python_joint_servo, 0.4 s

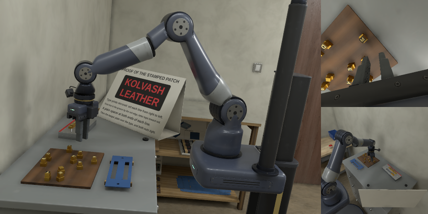R joints -13 45 70 0 64 37, 589 121 1021, 1 0 -100, -40 -92 0, 21. Torso joints 587. Base. Camera 377 1059 1379, -5 -97 -23, -99 2 11
arm.servo_j([-0.230, 0.792, 1.221, -0.005, 1.112, 0.640])
arm.gripper.move(0.021)
torso.move(0.587)
base.move(0.000, 0.000, 0.000)

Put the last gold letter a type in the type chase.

arm.servo_j([-0.408, 0.833, 1.174, -0.004, 1.116, 1.489])
